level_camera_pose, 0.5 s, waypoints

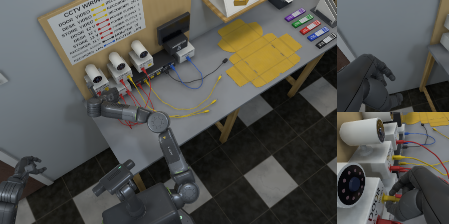R -355 1277 776, -38 71 60, 89 10 44, 3, tips 13 35 123, 16 61 125, 7 45 63, -10 43 56, -22 42 51. L -587 1190 353, 36 88 31, 65 0 -76, 17, tips 15 -25 124, 15 -70 125, 6 -43 74, -10 -40 66, -21 -39 59. Base. Camera 2246, -3 89 45, 100 3 0
R411819444462571560589510544003t500500500i500500500m500500500r500500500l500500500 L353798338536588531565500424017t500500500i500500500m500500500r500500500l500500500 B500500500

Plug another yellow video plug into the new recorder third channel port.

R411819444462571560589510545014t501491501i499506500m500498509r500497508l501498508 L353798338536588531565500424016 B501500500
